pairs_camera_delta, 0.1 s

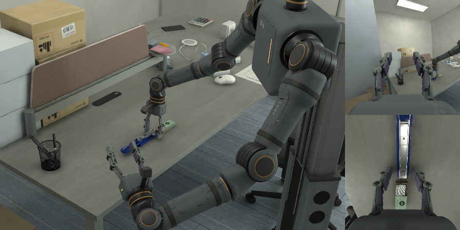R -85 75 2238, -13 91 39, -81 -32 49, 56. L -139 96 1412, -36 -78 51, 88 -11 45, 56. Camera 1196, 4 -87 -49

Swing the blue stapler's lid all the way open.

R: position x=+0 y=-2 z=+0 grip=+24 | L: position x=+0 y=+0 z=+0
